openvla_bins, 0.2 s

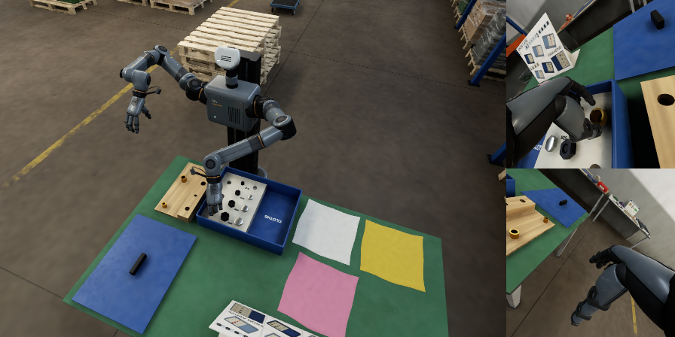R -569 -231 1401, -3 65 76, -38 69 -61, 96, tips 17 -13 122, 29 106 123, 6 107 125, -18 107 121. L -181 181 1244, -3 66 75, -16 -75 64, 24, tips 17 -18 123, 26 -74 125, 6 -44 75, -13 -41 67. Base. Camera 1985, 3 -65 -76

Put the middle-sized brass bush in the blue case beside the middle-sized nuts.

128 128 128 128 128 128 255 128 128 128 128 128 128 128 128 128 128 128 128 127 117 118 128 128 128 65 128 128 128 128 128 128 128 128 128 128 128 128 128 128 128
